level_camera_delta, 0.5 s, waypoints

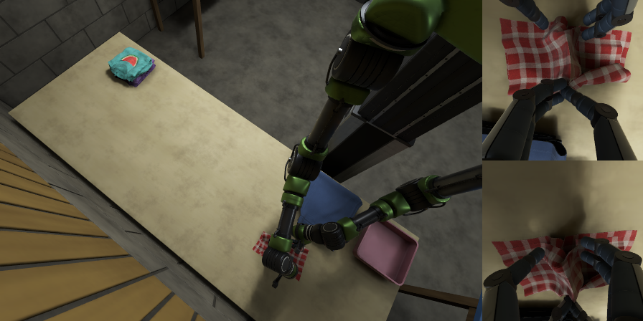R 254 1079 -65, 1 100 5, -85 -2 53, 52, tips 0 -35 146, 12 34 147, -12 34 147. L 306 1061 22, -15 96 -25, -84 0 54, 0, tips 0 6 144, 12 -3 146, -12 -4 146. Base. Camera 1113, 8 93 35, 100 -8 0

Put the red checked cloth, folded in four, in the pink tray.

R504518503499500501501t500499500i500500500m500501500 L500499500t500478487i500518490m500517491 B500500500
